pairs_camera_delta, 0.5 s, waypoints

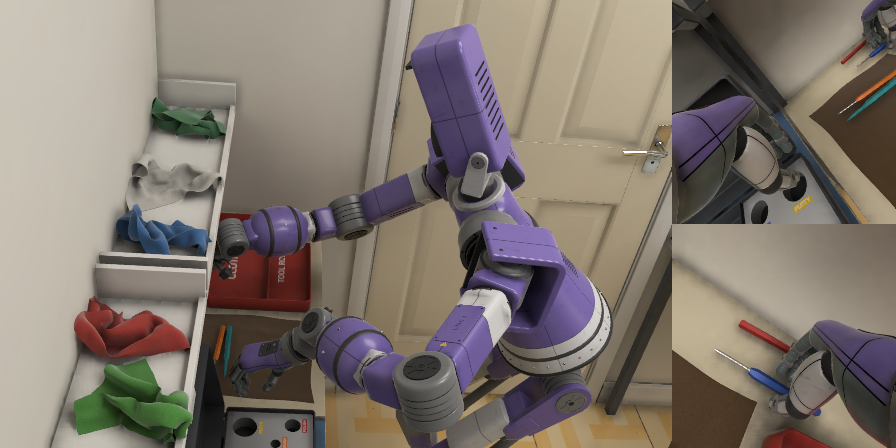R -358 187 1871, -10 80 59, -99 -9 -5, 26, tips 15 26 124, 21 67 126, 4 67 126, -13 68 121. L -156 314 1549, -17 79 59, 98 21 1, 23, tips 15 -28 124, 21 -66 126, 4 -66 125, -12 -66 122. Base. Camera 1305, 9 -80 -59

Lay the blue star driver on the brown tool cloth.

R: rotation rx=+0.0 ry=+0.1 rz=-0.1 grip=-9 thumb thumb_x=+0 thumb_y=+4 thumb_z=+0 index index_x=+0 index_y=-5 index_z=+0 middle middle_x=+0 middle_y=-6 middle_z=+0 ring ring_x=+0 ring_y=-4 ring_z=+0 | L: position x=+0 y=+0 z=+0 grip=+1 thumb thumb_x=+0 thumb_y=+0 thumb_z=+0 index index_x=+0 index_y=+0 index_z=+0 ring ring_x=+0 ring_y=+0 ring_z=+0 | base forward=+0 left=+0 turn_left=+0.0
